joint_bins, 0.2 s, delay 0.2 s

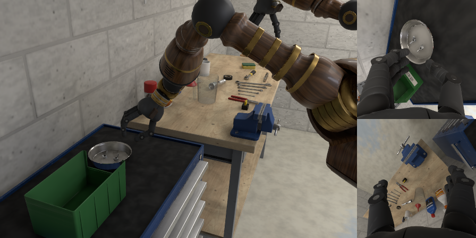R joints 111 -22 6 8 -115 -66, 667 25 388, 0 0 -100, 0 100 0, 126, tips 0 -75 145, 23 74 147, 0 74 147, -23 74 147. L joints -41 137 98 -101 53 -59, 551 613 116, 15 61 -78, -19 -75 -63, 35, tips 0 29 145, 23 -24 147, 0 -24 147, -23 -24 147. Torso joints 805. Camera -407 861 639, 83 -36 -43, -40 -92 2

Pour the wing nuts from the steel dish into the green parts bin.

122 128 139 126 122 129 255 128 128 128 128 128 128 128 128 128 128 128 128 127 129 127 128 127 130 56 128 127 128 128 127 128 128 127 128 128 127 128 128
